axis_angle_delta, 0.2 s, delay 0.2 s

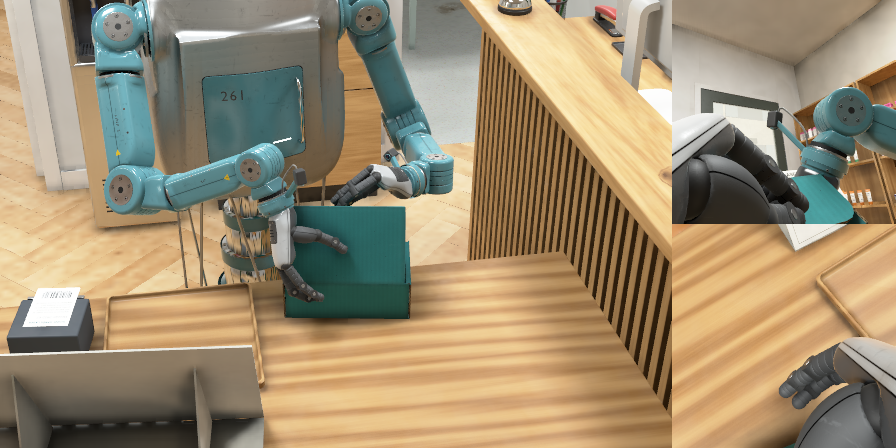R 499 46 912, 21 78 -58, 47 -60 -65, 79, tips 17 0 124, 21 94 126, 4 95 126. L 384 101 981, 9 -91 -40, -57 28 -77, 0, tips 13 -44 124, 21 -51 126, 4 -52 125. Base. Camera 1937 -327 1913, -83 22 -52, 27 96 -1

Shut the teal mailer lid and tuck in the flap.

right position: 0.4 -0.3 0.2; rotation: -0.92 -0.38 -0.12 0.3; gripper: 8.1; thumb: -0.4 -0.2 -0.1; index: 0.0 0.0 0.0; middle: 0.0 0.0 0.0
left position: 1.0 -0.2 1.2; rotation: 0.87 0.34 -0.36 0.1; thumb: 0.2 -0.2 0.0; index: 0.0 0.2 -0.1; middle: 0.0 0.0 -0.1
base: 0.0 0.0 0.0
